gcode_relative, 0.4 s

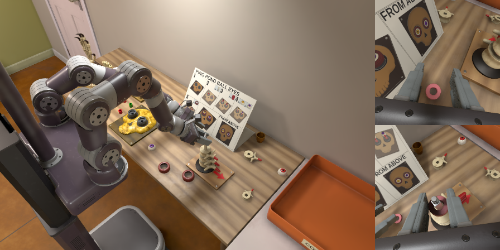R 474 -253 198, 63 -36 -68, -49 -87 0, 32. L 573 -115 77, 28 -76 -58, -94 -35 0, 45. Base. Camera -108 -793 1093, 47 52 -71, 71 -70 -5

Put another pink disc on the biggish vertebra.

T1 G91 G1 X-0.5 Y0.0 Z-37.6 A0.0 B0.0 C0.0 S27.6
